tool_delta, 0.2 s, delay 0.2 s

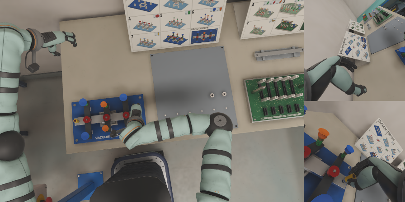R -70 962 112, 0 100 0, 11 0 99, 6, tips 13 29 104, 20 48 105, 5 47 105. L -300 746 311, 0 100 0, -79 0 -62, 50, tips 13 -8 105, 20 -71 106, 5 -71 106. Base. Camera 1042, 0 99 17, 100 0 0

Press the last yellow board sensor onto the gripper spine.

R499501510500500500494t501518493i498491497m499491495 L500500500t500500500i500499500m500499500 B500500500
